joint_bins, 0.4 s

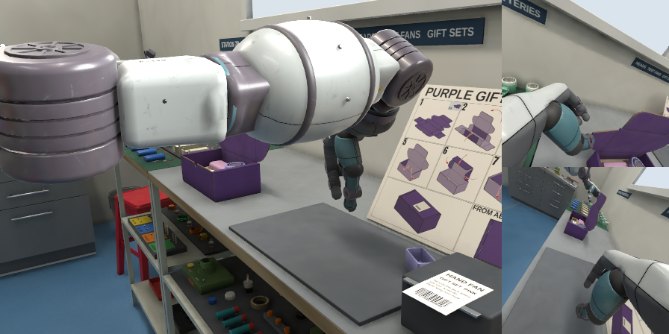R joints 101 62 -67 71 114 -77 -68, 776 -478 102, -2 1 -100, 31 95 0, 22, tips 21 28 153, 22 88 155, 9 54 93. L joints 108 65 -86 105 84 -22 66, 809 201 184, 10 -81 -58, -99 -12 0, 30, tips 22 -33 153, 30 -83 155, 6 -83 154. Torso joints 391. Base. Camera 283 -1086 368, 44 86 -26, 88 -47 -6

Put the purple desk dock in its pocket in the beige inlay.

134 116 131 68 126 114 98 48 128 128 128 128 128 128 128 128 128 128 128 128 128 129 128 127 64 128 128 128 128 128 128 128 128 128 129 128 128 128
